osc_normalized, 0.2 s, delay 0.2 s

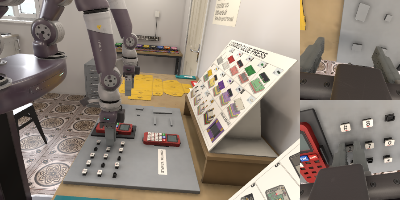R 379 -101 872, 0 0 -100, -1 -100 0, 15. L 403 218 943, 1 0 -100, 0 -100 0, 94. Base. Camera 502 -679 1274, 0 92 -39, 100 3 7

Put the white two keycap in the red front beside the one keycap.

[-0.002, 0.032, 0.107, 0.000, 0.000, 0.000, 0.74, 0.000, 0.000, 0.000, 0.000, 0.000, 0.000, -1.00, 0.000, 0.000, 0.000]
